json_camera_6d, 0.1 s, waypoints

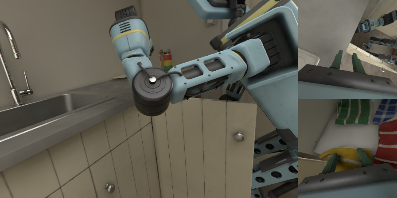R 80 254 1012, -60 75 27, 12 -26 96, 60. L -15 -128 669, 28 71 65, 92 -1 -39, 30. Base. Camera 1064, -12 -96 -26
{"right": {"position": [0.080, 0.254, 1.012], "rotation": [-0.793, -0.606, -0.067, 0.116, -0.257, 0.960], "gripper": 0.060}, "left": {"position": [-0.015, -0.128, 0.669], "rotation": [0.268, -0.705, 0.656, 0.923, -0.009, -0.386], "gripper": 0.030}, "base": [0.000, 0.000, 0.000]}

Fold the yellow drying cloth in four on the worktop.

{"right": {"position": [0.082, 0.258, 1.014], "rotation": [-0.800, -0.598, -0.054, 0.127, -0.256, 0.958], "gripper": 0.060}, "left": {"position": [-0.016, -0.128, 0.669], "rotation": [0.265, -0.705, 0.658, 0.925, -0.007, -0.380], "gripper": 0.030}, "base": [0.000, 0.000, 0.000]}
